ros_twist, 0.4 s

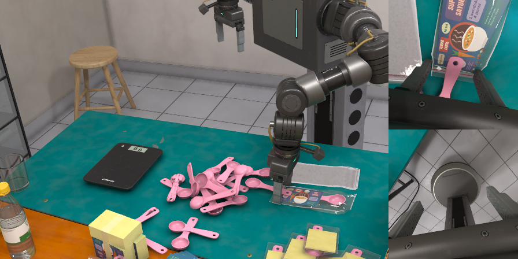R 313 -45 243, 0 0 -100, 0 -100 0, 110. L 491 456 14, 5 -8 -100, 84 54 0, 73. Camera 1261 1469 962, -39 -77 -50, -86 50 -9

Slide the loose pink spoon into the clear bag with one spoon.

right_twist: {linear: {x: 0.000, y: 0.000, z: 0.000}, angular: {x: 0.00, y: 0.00, z: 0.00}}
right_gripper: {position: 0.110}
left_twist: {linear: {x: -0.013, y: 0.019, z: 0.001}, angular: {x: 0.00, y: 0.00, z: 0.00}}
left_gripper: {position: 0.073}
